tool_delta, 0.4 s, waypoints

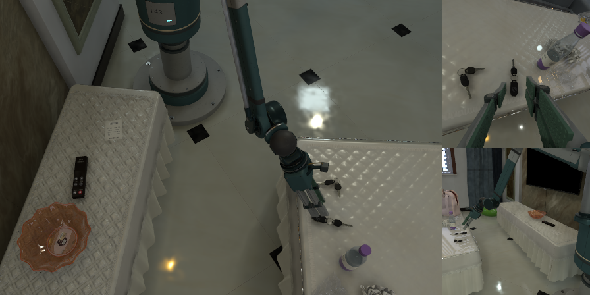R 358 1196 456, 51 77 -37, -29 -26 -92, 50. Camera 1288, 1 87 50, 100 -1 0

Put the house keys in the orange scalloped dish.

R490495556500501498499
